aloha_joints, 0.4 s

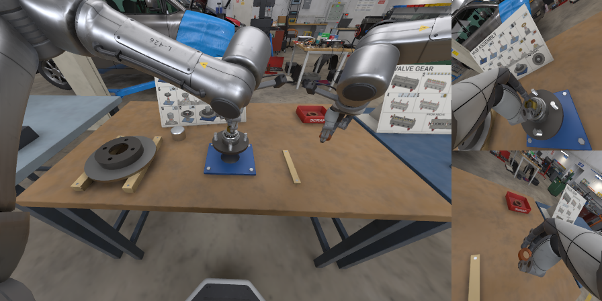R joints 126 79 -115 116 -99 78 -82, 549 -311 120, 0 0 -100, 77 -64 0, 26, tips 15 28 134, 26 69 135, 6 71 135, -11 47 60. L joints 117 43 -89 125 83 -90 125, 548 -1 148, 0 0 -100, -94 -34 0, 8, tips 16 -32 133, 17 -65 135, 6 -47 78, -11 -43 69. Torso joints 528. Base. Camera 139 2 413, 74 3 -67, 3 -100 0
[2.043, 0.751, -1.546, 2.189, 1.446, -1.576, 2.189, 0.08, 0.016, -0.032, 0.133, 0.017, -0.065, 0.135, 0.006, -0.047, 0.078, -0.011, -0.043, 0.069, 2.198, 1.377, -2.013, 2.024, -1.731, 1.367, -1.435, 0.25, 0.015, 0.028, 0.134, 0.026, 0.069, 0.135, 0.006, 0.071, 0.135, -0.011, 0.047, 0.060, 0.528, 0.000, 0.000, 0.000]

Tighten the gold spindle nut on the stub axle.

[2.042, 0.751, -1.546, 2.187, 1.445, -1.575, 2.186, 0.00, 0.024, -0.085, 0.102, 0.029, -0.014, 0.097, 0.007, -0.047, 0.073, -0.011, -0.043, 0.064, 2.197, 1.375, -2.013, 2.021, -1.731, 1.366, -1.435, 0.10, 0.010, 0.044, 0.130, 0.025, 0.062, 0.133, 0.006, 0.063, 0.132, -0.011, 0.047, 0.060, 0.528, 0.000, 0.000, 0.000]
